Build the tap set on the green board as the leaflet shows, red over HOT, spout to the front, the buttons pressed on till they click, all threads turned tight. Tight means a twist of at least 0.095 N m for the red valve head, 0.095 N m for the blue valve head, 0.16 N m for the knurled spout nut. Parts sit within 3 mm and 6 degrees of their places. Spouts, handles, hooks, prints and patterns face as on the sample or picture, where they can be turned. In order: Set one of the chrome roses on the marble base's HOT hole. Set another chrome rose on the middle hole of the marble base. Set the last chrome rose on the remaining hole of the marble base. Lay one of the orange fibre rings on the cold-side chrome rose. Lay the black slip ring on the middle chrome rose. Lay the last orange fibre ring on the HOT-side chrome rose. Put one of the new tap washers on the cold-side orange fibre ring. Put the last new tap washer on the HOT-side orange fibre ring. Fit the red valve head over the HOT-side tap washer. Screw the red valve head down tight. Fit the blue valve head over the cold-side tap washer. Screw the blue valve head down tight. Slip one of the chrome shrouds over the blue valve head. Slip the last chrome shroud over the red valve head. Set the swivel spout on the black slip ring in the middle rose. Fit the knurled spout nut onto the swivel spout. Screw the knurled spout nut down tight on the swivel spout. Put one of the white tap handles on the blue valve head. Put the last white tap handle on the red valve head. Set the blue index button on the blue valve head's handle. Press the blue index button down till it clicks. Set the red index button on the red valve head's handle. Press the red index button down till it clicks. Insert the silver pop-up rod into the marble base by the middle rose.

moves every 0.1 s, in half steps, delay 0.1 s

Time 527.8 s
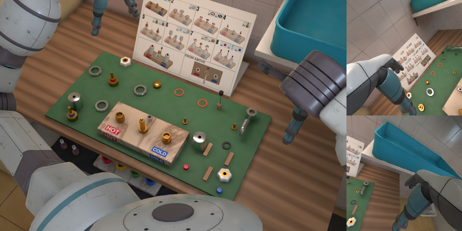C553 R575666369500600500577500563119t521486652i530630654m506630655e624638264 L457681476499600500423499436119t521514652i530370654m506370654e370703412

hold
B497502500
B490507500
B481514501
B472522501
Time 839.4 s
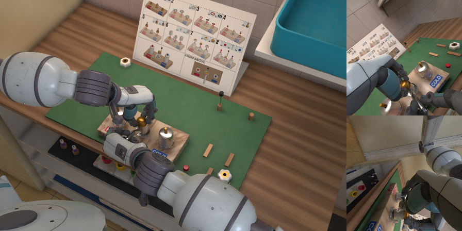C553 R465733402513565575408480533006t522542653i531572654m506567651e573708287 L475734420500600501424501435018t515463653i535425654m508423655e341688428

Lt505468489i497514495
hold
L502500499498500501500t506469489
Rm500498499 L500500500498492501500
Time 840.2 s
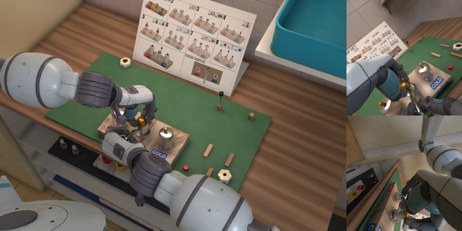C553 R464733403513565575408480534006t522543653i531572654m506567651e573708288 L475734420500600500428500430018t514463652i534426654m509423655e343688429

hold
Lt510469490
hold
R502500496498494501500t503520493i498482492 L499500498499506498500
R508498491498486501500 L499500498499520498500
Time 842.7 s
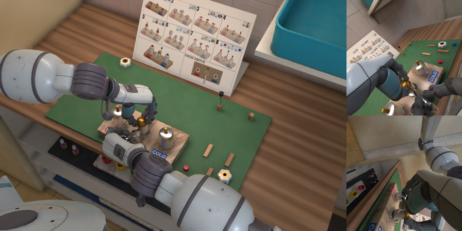C553 R465733402513565575408480533007t522542653i530572654m506567651e574706287 L474734421501600500413501451019t520464653i534424655m508424654e337689426

R505500493500488500500 L502500496498500501500
R508500491500482500500 Lt501468488i498517494
R512500490500480500500
R512498490498484501500t503520494i499481493m500498499
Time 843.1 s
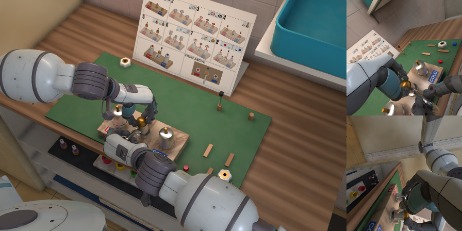C553 R465733402507565576405481525007t522543653i530573655m506568651e576698284 L474734421500600500413500451019t521464653i534424655m508424654e337689427

hold
Ri499479491m500497498
R502498493500498500500t503518494
Rt503516494i499481492
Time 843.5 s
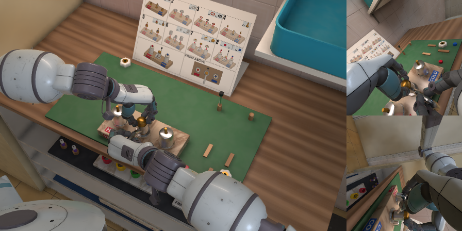C553 R467733401503565576404480520006t522544653i530574655m506568651e577695283 L474734421500600500413500450019t521463653i535424655m508425654e337689427

R500498494t503516495i498482493m501498499
R496498495500504500500 L502500496500504500500t499468488i496518494
R489498499500512500500t503517494i499481492 L502500496500508500500
R486498502500518500500t503519494m500497499 L503500497499510498500
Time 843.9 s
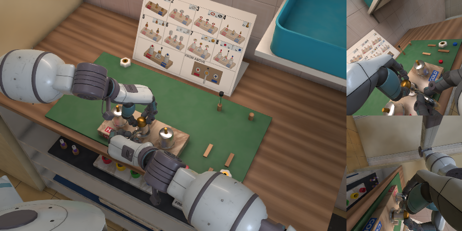C553 R466733401505565576405481522007t522543653i529573655m507568651e576699284 L474734421500600501413500451019t521463653i535423655m508425654e337689426

R484498506500520500500
R485496504501516502500t504521493
R491496502501508502500
hold
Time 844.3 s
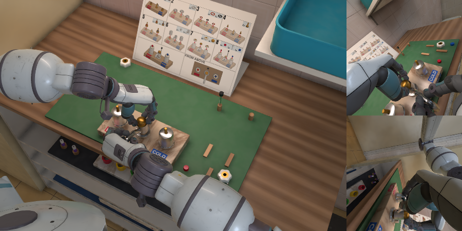C553 R464733402514565575408480534007t522542653i530572654m506568651e573708288 L475734421501600500411501454019t519464653i534424655m508425654e336689426

hold
Lt500469489i497516494
R502498496500494500500
R508498494500486500500 L500500497498502501500
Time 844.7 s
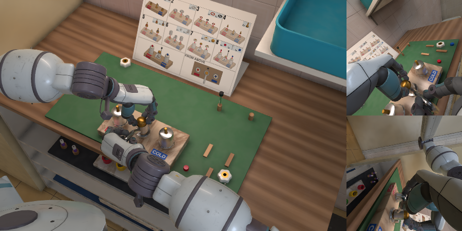C553 R464733402514565575408480534007t522542653i530572654m506568651e573708288 L475734421501600500411501454018t519464653i535424655m508425654e336689426

R514498491500480500500
R515498490498478501500
R514498491498482501500t503518494i499480492
hold
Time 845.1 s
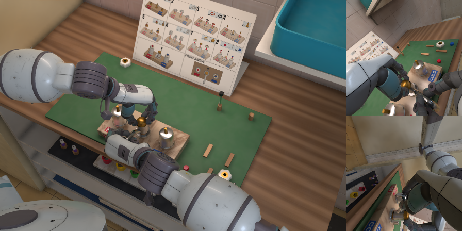C553 R466733401506565576405481524007t522544653i530574655m506569652e576699284 L474734421500600500411500454018t519463653i535424655m508425654e337689426

hold
hold
Li496518494
R499498496500502500500 L502500496500504500500
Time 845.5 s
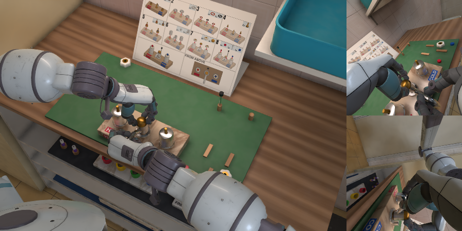C553 R466733401503565576404480520007t522544653i529574655m506569652e576695283 L474734421500600500411500454019t520463653i535424655m508425654e337689426

R493498498500510500500 L502500496500506500500
R489498499500514500500
R487498500501516502500 L502500496497504500500
R488496502501514502500
